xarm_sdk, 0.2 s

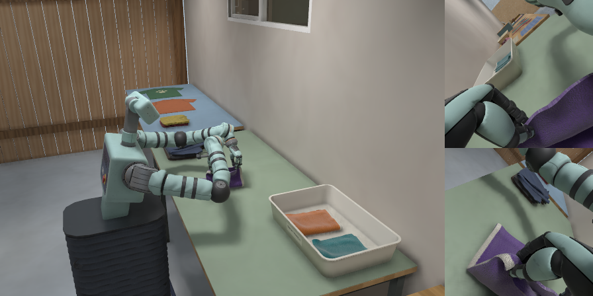R 476 -9 115, 2 -9 -100, 25 97 -9, 4, tips 12 39 104, 17 55 105, 3 57 105. L 608 -14 116, -2 -10 -99, -24 97 -9, 0, tips 15 -25 104, 18 -37 104, 4 -34 103. Base. Camera -70 -1581 939, 33 86 -38, 93 -37 -3
right.set_servo_cartesian([476.4, -9.2, 114.7, -175.0, 2.2, 166.0])
right.set_gripper_position(41)
right.move_thumb(11.7, 39.5, 104.4)
right.move_index(16.7, 55.3, 105.3)
right.move_middle(3.3, 56.7, 105.2)
left.set_servo_cartesian([608.1, -13.8, 116.0, -174.6, -2.5, -166.1])
left.set_gripper_position(0)
left.move_thumb(14.9, -24.9, 103.6)
left.move_index(17.5, -37.3, 103.8)
left.move_middle(4.2, -33.7, 103.0)
base.move(0.0, 0.0, 0.0)

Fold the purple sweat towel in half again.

right.set_servo_cartesian([477.6, 16.2, 112.6, -172.9, 2.6, 166.1])
right.set_gripper_position(0)
right.move_thumb(16.9, 69.0, 88.0)
right.move_index(16.7, 35.4, 98.0)
right.move_middle(3.7, 45.7, 101.1)
left.set_servo_cartesian([608.2, 11.6, 112.9, -172.6, -3.0, -166.3])
left.move_thumb(16.5, -52.7, 91.5)
left.move_index(14.6, -19.3, 93.2)
left.move_middle(4.1, -28.7, 99.4)
base.move(0.1, -0.1, 0.0)
